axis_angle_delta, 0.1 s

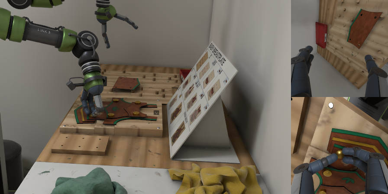R 361 -197 4, -1 1 -100, -48 88 2, 10, tips 0 -13 127, 12 14 131, -12 14 131. L 442 269 196, 58 8 -81, -80 -11 -59, 126, tips 0 75 145, 12 -74 147, -12 -74 147. Base. Camera 465 -1261 453, 6 94 -33, 100 -5 4

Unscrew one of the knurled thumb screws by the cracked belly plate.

right position: 0.0 0.0 0.1; rotation: 0.00 -0.01 1.00 33.0; gripper: 0.0; thumb: 0.0 0.6 -0.4; index: 0.0 -0.8 -0.4; middle: 0.0 -0.6 -0.4
left position: 0.0 0.0 0.0
base: 0.0 0.0 0.0
